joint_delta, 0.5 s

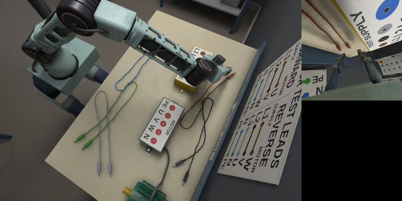R joints -13 46 2 77 62 44 81, 680 340 65, 25 71 -66, -94 34 0, 46. Torso joints 233. Base. Camera 631 -142 700, -21 28 -94, 86 50 -5

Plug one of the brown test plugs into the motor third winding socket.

R511567500412468567485476
